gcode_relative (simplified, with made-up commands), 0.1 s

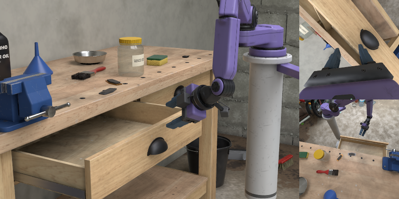R 405 218 858, 42 -74 -52, 16 62 -77, 57. Camera 796 1564 1266, -23 -94 -25, -97 24 -1

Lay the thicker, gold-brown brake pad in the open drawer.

G91 G1 X4.0 Y-15.3 Z10.1 A2.4 B-1.7 C-3.0 S56.7
